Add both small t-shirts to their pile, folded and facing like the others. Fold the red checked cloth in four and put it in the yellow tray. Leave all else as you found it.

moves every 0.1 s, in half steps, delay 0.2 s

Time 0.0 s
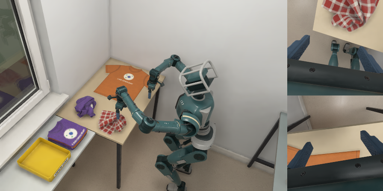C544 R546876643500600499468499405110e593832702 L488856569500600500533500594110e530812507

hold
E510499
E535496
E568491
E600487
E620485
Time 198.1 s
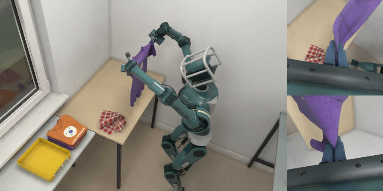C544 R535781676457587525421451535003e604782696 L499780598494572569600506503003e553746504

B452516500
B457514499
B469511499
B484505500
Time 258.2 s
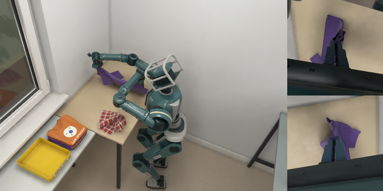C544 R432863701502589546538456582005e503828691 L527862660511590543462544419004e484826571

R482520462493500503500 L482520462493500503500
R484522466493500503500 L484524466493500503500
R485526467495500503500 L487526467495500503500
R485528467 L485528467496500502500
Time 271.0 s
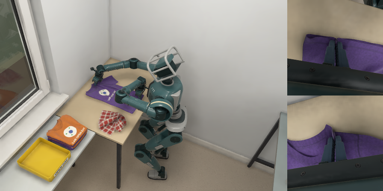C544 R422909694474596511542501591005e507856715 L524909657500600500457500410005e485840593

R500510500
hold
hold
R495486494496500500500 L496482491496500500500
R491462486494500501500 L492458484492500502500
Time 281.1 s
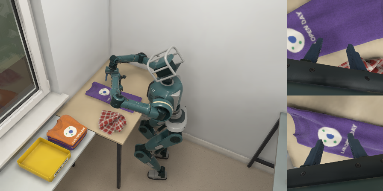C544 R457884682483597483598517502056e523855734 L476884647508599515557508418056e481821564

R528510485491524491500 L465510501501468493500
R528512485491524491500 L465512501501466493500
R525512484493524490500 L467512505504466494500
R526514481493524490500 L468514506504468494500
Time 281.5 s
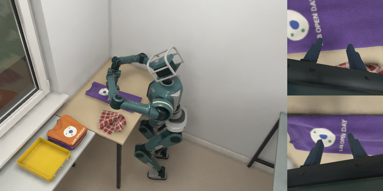C544 R462886679486597480598511485056e525856735 L469886647510598518573505432056e480823564

R526516481491526491500 L470514507503468492500
R524516484492524493500 L473514508501470493500
R514508491496514495500 L483510506500480496500
R505502497
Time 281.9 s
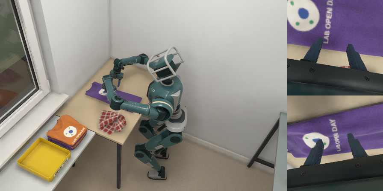C544 R469889675490597477593502464056e527858736 L461889648510597523589501455056e480826564

hold
hold
R499516498502500499500 L500516500
R500534496 L500532500
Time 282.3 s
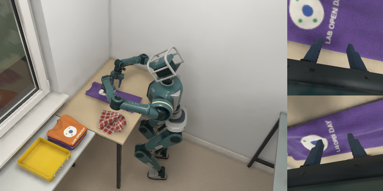C544 R470890674490597476592500461056e528859736 L460890649510597524592500461056e480827565

R499540494502498499500 L500540500498500501500
R499538494502498499500 L500538500
R501538493502500499500 L500538500496500502500
R502540495504500498500 L501540502
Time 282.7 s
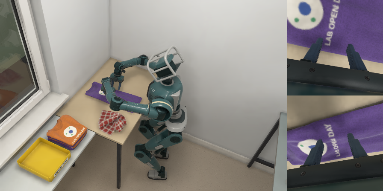C544 R470896673491597477592500461056e528861736 L460896649510597523592500461056e479830566

R502540495 L499540503
R499536494 L500536500498500501500
R500522496 L500522500
hold
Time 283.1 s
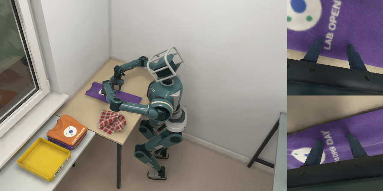C544 R470905672492597479592500461056e528865735 L460905649509597521592500461056e479834568

R500498500500500500497
R500498500502500499509 L500500500500500500497
hold
hold
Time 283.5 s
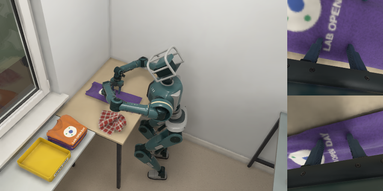C544 R470907671492597479592499461053e529866734 L460907649509597521592500461056e479835568

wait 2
R500502500 L500502500
R500506500 L500504500
R499508498 L500506500500500500503
R499508498 L501508502
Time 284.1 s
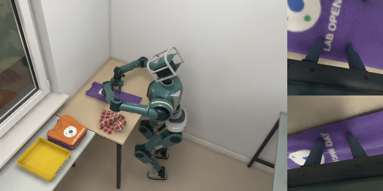C544 R470907671492598480592500461055e528866734 L460907649509597521592500461053e479835568

R499508498 L501508502
R499510498 L501506502500500500497
R499510498500500500493 L501508502500500500492
R500508500
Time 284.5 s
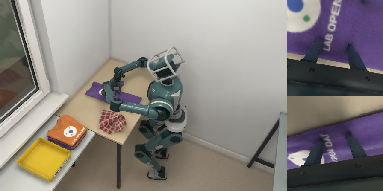C544 R470908671492598480592500461055e528866734 L460908649509597521592500461055e479836569

hold
L500508500
R500510500500500500494 L500508500500500500494
hold
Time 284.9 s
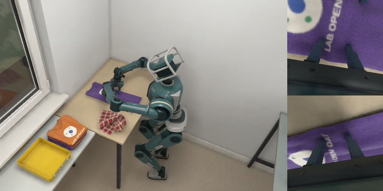C544 R470908671492598480592500461048e528866734 L460908650509597521592500461048e479836569

hold
R501508502
R501508502500500500494 L500510500500500500494
hold
R498510501 L499508498
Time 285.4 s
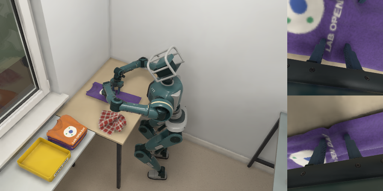C544 R470908671491597479592500461042e528866734 L460908650508597521592501461042e479836569

hold
R500508500501500497494 L500510500499500498494
hold
R501510502500500500500
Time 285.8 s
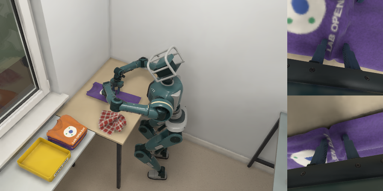C544 R470908671491597479592500461036e528867734 L460908650508597522592501461036e479836569

L501508497
R500510500500500500493 L501508497498502501493
L500510500
hold
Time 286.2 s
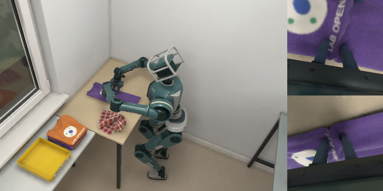C544 R470908671491597479592500461026e528866734 L460908650508597522592501461026e479836569

R501508502
R501510502499500498494 L500508500499500498494
hold
hold
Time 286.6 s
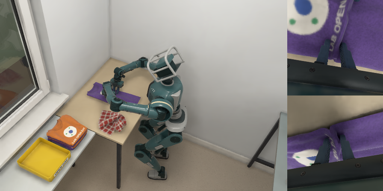C544 R470908671491597479592500461020e528866734 L460908650508597521592501460020e479836569

R500510500502500499500 L502510499500500500500
R500510500502500499493 L502510499500500500493
hold
R501510502
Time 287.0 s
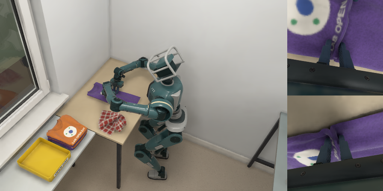C544 R470908671491597479592500461015e528867734 L460908650508597521592501461014e479836569

hold
R501510502499500498493 L499508498499500498494
R501510502499500498493 L499510498499500498494
hold
hold
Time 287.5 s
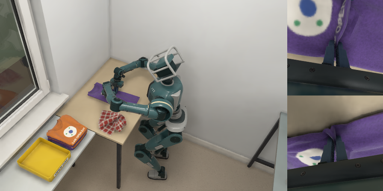C544 R470908671491597479592500461007e528866734 L460908650509597521592501461006e479836569

hold
hold
hold
hold
L499508498
hold
L500510500
hold
hold
hold
hold
L499508498
hold
L499510498
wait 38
R500508500 L499506498
R500496500e499488498 L499494498e500486500
R502478499e500470500 L500476500e500470500
R502458499e500460500 L500456500e500458500
R501452502e500458500 L500450500e499456498
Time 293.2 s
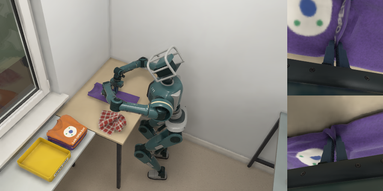C544 R469908671491597479592500461007e528866734 L460908650509597521592500461006e479835569

R500454500e500456500 L500454500e499456498
R500458500e500456500 L500458500e500456500
R500460500e500458500 L500460500e500458500
R500460500e500458500 L500460500e500458500
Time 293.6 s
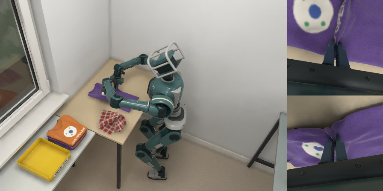C544 R470898671492597479592499461007e528856734 L460898650509597521592500461006e479826569

R500460500e500458500 L500460500e500458500
R500466500e500462500 L500466500e500462500
R500480500e502472499 L500480500e500474500
hold
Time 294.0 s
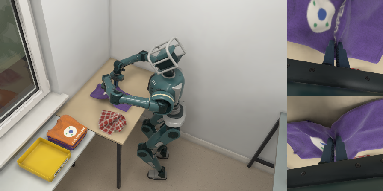C544 R470889671492597479592499461007e528847734 L460889650509597521592500461006e479816569

R500498500 L500500500
L500498500
R498494501 L500492500
R500492500e500492500 L500492500e500492500
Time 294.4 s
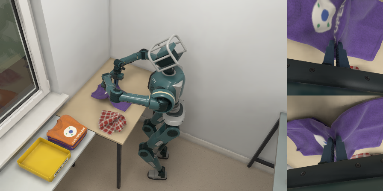C544 R470886671492597479592499461007e529844734 L460886650509597521592500461006e479813569

R500492500e500490500 L500492500e497490499
R500492500e500490500 L500492500e497490499
R500492500e500492500 L500492500e500492500
R500490500e500490500 L500492500e500490500
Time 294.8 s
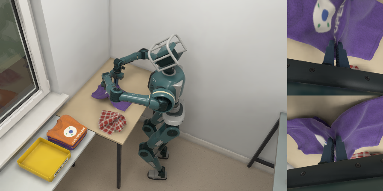C544 R470885671492597479592500461007e529842734 L460884650509597521592500461006e479812569

R500490500e500490500 L500490500
R500492500e500490500 L500490500
R500492500 L500492500
R500492500e500492500 L500492500e500492500
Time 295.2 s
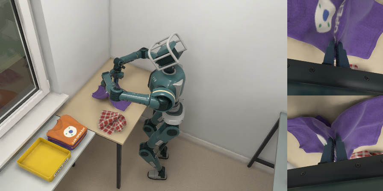C544 R470883671492597479592499461007e529840734 L460883650509597521592500461006e479810569

R500494500 L500492500
R500494500
L500498500
hold
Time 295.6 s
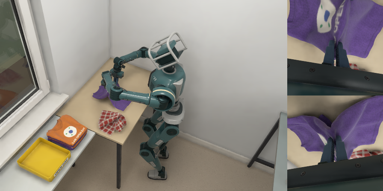C544 R470881671492597479592500461007e529839734 L460881650509597521592500460006e479808569

hold
hold
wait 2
R500472500 L500472500
R500444500 L500444500
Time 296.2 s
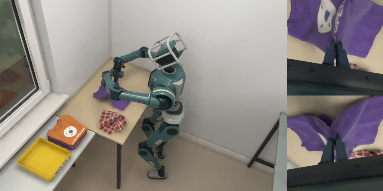C544 R470881671492597479592499461007e528839734 L460881650509597521592500461006e479808569

R500434500 L500434500
R502438499 L500436500
R500440500 L500440500
R499440498 L500440500500498500500
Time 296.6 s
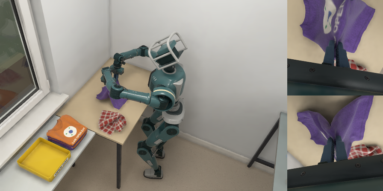C544 R470870671492597479592500461007e527835734 L460870650509597521592500461006e479803568

R498440496500494500500 L500442500500492500500
R494442496500486500500 L499442498500486500500
R489444494500482500500 L497444493500484500500
R485446492500480500500e476458487 L493444490500482500500
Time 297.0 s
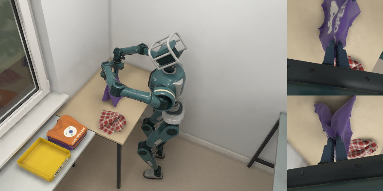C544 R470858671492597479593500463007e524830733 L460858650508597521593500463006e480796567

R479446488502480499500e472450482 L489446485500480500500
R473446486500480500500e470444479 L487446482500480500500
R469448481500480500500e472440478 L486448480500480500500
R465448481500482500500 L483448477500480500500
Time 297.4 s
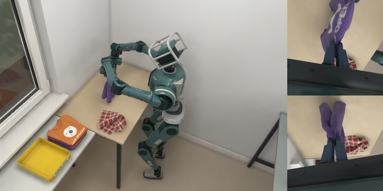C544 R466845668496598478598500479007e518822730 L458845647505597522597501478006e482789564

R461448479500482500500e470450463 L481450474500480500500
R458452478500480500500e473444462 L480450472500480500500
R456452477501480502500e472446456 L479452470500480500500
R458456476501482502500e473460451 L480456472500482500490
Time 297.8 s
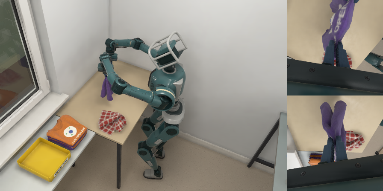C544 R458833664499597478600499493007e512810724 L455833642501597523600500493006e484784560

R473472484500488500500 L485472483500490500500
R491492495500496500500
L501500502500498500500
L501500502
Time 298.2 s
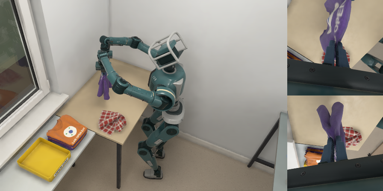C544 R451826660502598478600499504007e506801714 L451826637499597523600500503005e486780557

hold
hold
hold
hold
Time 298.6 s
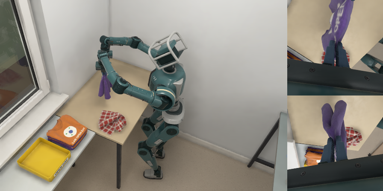C544 R451826660501598478600500504007e506801714 L451826637499597523600500503005e486780557

hold
hold
hold
hold
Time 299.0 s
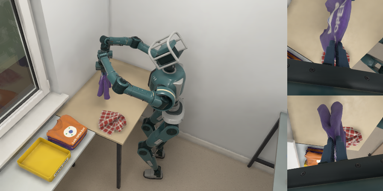C544 R451826660501598478600500504007e506801714 L451826637499597523600500503005e486780557

hold
hold
hold
hold
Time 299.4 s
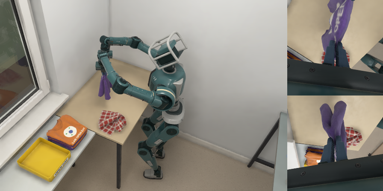C544 R451826660501598478600500504007e506801714 L451826637499597523600500503005e486780557

hold
hold
hold
hold
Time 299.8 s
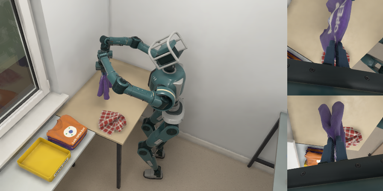C544 R451826660501598478600500504007e506801714 L451826637499597523600500503005e486780557

hold
hold
hold
hold
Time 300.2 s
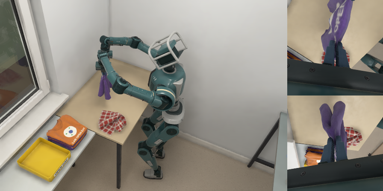C544 R451826660501598478600500504007e506801714 L451826637499597523600500503005e486780557

hold
hold
hold
hold
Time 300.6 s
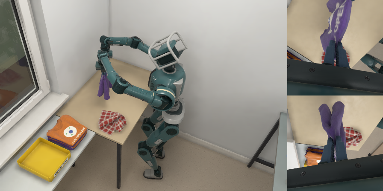C544 R451826660501598478600500504007e506801714 L451826637499597523600500503005e486780557

hold
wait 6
B498504495
B493511486
B489518476
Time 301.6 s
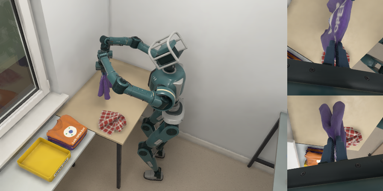C544 R451826660501598478600500504007e506801714 L451826637499597523600500503005e486780557

B485524467
B482529461
B480533457
B480534455
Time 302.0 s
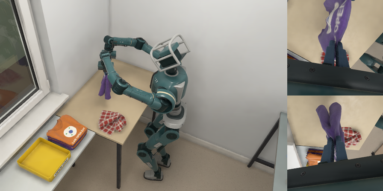C544 R459826661500598478600499496007e516801711 L457826638501597523600500495005e485780556

B480534455
B481532457
B484528462
B487522470
